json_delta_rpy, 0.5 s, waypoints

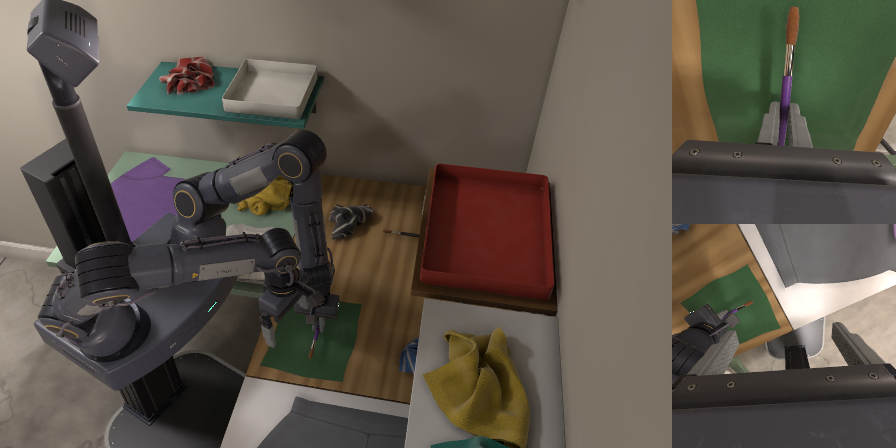R 444 41 1064, 0 0 -100, 0 -100 0, 110. L 382 229 787, 0 0 -100, -93 -36 0, 10. Base. Camera 998 -572 2154, -41 59 -70, 84 55 -2

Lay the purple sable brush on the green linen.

{"right": {"position": {"x": 0.3, "y": -0.1, "z": -0.1}}, "left": {"position": {"x": 0.7, "y": -1.2, "z": -20.8}, "rotation": {"roll": 0.0, "pitch": 0.0, "yaw": -0.4}, "grip": 0.07}, "base": {"forward": 0.0, "left": -0.2, "turn_left": 0.0}}
